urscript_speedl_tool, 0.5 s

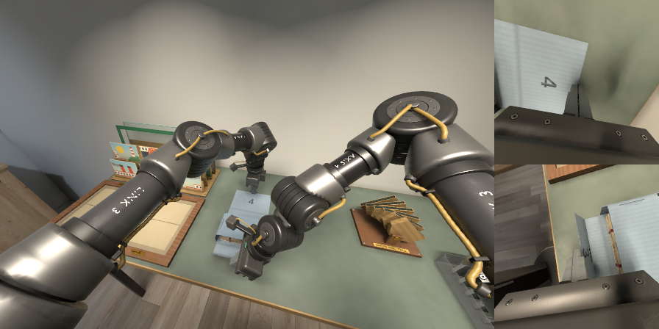R -34 500 200, -49 87 7, 20 4 98, 0. L 30 534 504, 0 100 0, 22 0 97, 0. Base. Camera 549, 0 61 79, 100 0 0

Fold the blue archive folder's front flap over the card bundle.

speedl(in_tool([-0.001, 0.069, -0.002, 0.00, 0.00, 0.00]), a=5) # right
rq_move(255) # right
speedl(in_tool([0.000, 0.000, 0.000, 0.00, 0.00, 0.00]), a=5) # left
rq_move(255) # left
set_base([0.000, 0.000, 0.000])
